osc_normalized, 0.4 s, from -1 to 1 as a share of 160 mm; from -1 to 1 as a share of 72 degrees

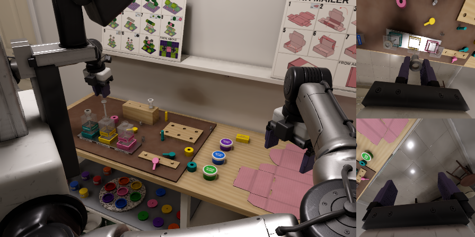R 560 -187 327, 0 0 -100, 0 -100 0, 94. L 326 517 248, 13 9 -99, 58 -82 0, 27. Base. Camera 70 -513 728, 44 74 -51, 87 -50 1

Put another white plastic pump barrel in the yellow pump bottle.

[0.000, 0.000, 0.000, 0.000, 0.000, 0.000, -1.00, -0.007, -0.003, -0.320, 0.000, 0.000, 0.000, 0.54, 0.000, 0.000, 0.000]
